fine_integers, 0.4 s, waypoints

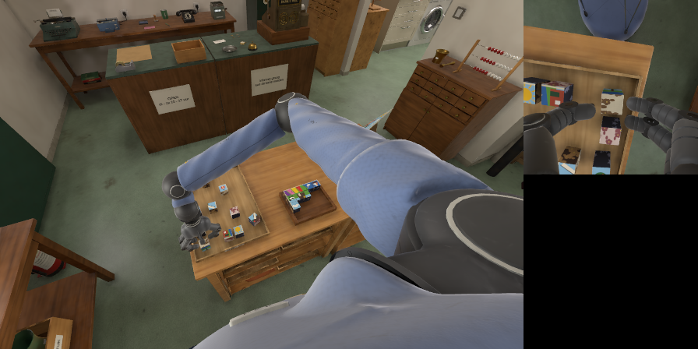R 570 8 66, -1 0 -100, 2 100 0, 44, tips 0 -34 158, 15 33 160, -15 32 160. Base. Head -28 50. Camera 126 -39 959, 56 -30 -77, -47 -88 0
56985,799,6642,-289,-31360,60,4416,0,-3408,15841,1517,3271,16042,-1517,3245,15990,0,0,0,-4876,8740

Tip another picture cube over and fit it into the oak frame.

56982,1082,6439,-261,-31402,-31,4414,0,-3486,15921,1517,3278,16033,-1517,3265,16071,6,8,11,-4745,8745
